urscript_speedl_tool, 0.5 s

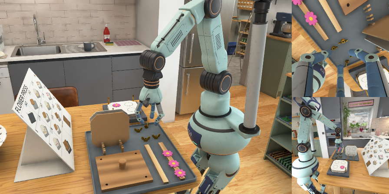R 29 497 894, 0 100 1, -72 -1 69, 50, tips 0 -33 147, 29 16 147, -28 17 147. Base. Camera 1545, 1 40 91, 100 -2 0

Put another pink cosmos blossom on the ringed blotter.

speedl(in_tool([0.066, -0.215, 0.062, 0.00, 0.00, 0.00]), a=5)
rq_move(166)
set_thumb([0.000, 0.000, 0.000])
set_index([0.000, 0.000, 0.000])
set_middle([0.000, 0.000, 0.000])
set_base([0.000, 0.000, 0.000])
